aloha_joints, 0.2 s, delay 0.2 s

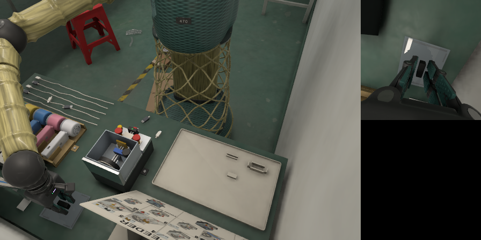R joints 87 40 86 77 88 83 -42, 923 -269 32, 0 0 -100, 98 -18 0, 25. Torso joints 605. Base. Camera 1140 167 815, -59 -13 -79, -17 98 -4
[1.525, 0.699, 1.509, 1.349, 1.536, 1.455, -0.733, 0.22, 0.605, 0.000, 0.000, 0.000]

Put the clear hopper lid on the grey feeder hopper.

[1.525, 0.700, 1.509, 1.349, 1.537, 1.455, -0.742, 0.05, 0.605, 0.000, 0.000, 0.000]
